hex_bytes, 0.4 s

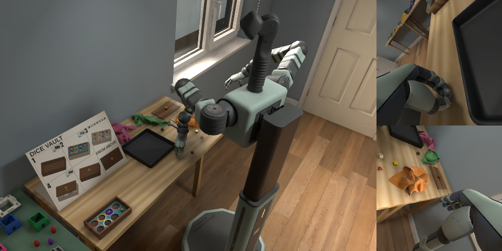R 362 982 1644, -2 100 -1, -100 -2 8, 81, tips 13 -10 103, 18 89 104, 3 90 105, -11 90 102. L 32 1170 1239, -1 100 0, 10 0 100, 11, tips 12 -25 105, 20 -49 105, 5 -49 106, -8 -34 50. Base. Camera 1194, 5 62 79, 100 -8 0

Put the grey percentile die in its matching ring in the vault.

80080080080080080000080080080080080080080080080080080080082E7AF68D800800800FFF8008008008008008008008008008007F37F8800800800
